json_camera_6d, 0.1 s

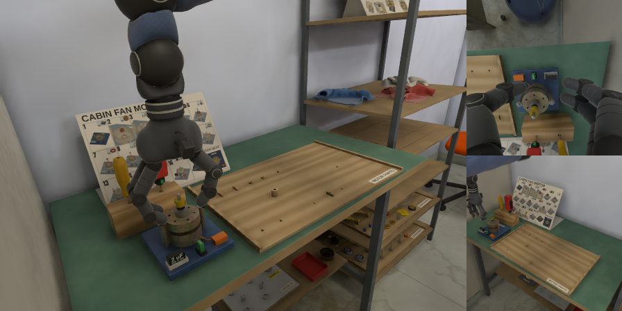R -99 98 535, 6 92 39, -88 24 -42, 61, tips 0 -43 169, 15 41 169, -15 41 169. Base. Camera 445, -7 -92 -39
{"arm": {"position": [-0.099, 0.098, 0.535], "rotation": [0.480, 0.315, -0.819, -0.875, 0.238, -0.421], "gripper": 0.061, "thumb": [0.000, -0.043, 0.169], "index": [0.015, 0.041, 0.169], "middle": [-0.015, 0.041, 0.169]}, "base": [0.000, 0.000, 0.000]}

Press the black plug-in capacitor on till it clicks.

{"arm": {"position": [-0.080, 0.060, 0.525], "rotation": [0.479, 0.306, -0.823, -0.875, 0.245, -0.418], "gripper": 0.059, "thumb": [0.000, -0.042, 0.167], "index": [0.015, 0.040, 0.169], "middle": [-0.015, 0.041, 0.169]}, "base": [0.000, 0.000, 0.000]}
